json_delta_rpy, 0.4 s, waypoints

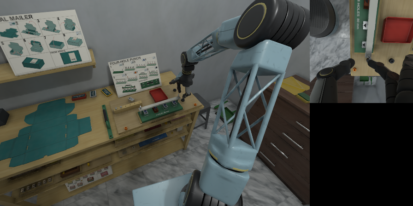R 696 -197 972, 5 0 -100, 99 15 5, 37, tips 0 -31 176, 30 122 160, 0 29 178, -30 124 157. Camera 18 182 1635, 68 -18 -71, -25 -97 0

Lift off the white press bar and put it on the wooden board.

{"arm": {"position": {"x": 8.7, "y": 151.9, "z": -19.5}, "rotation": {"roll": 0.2, "pitch": 0.1, "yaw": 0.1}, "thumb": {"thumb_x": 0.0, "thumb_y": 0.0, "thumb_z": 0.1}, "index": {"index_x": 0.0, "index_y": 4.0, "index_z": -4.0}, "middle": {"middle_x": 0.0, "middle_y": -0.4, "middle_z": -0.1}, "ring": {"ring_x": 0.0, "ring_y": -0.2, "ring_z": 0.1}}}
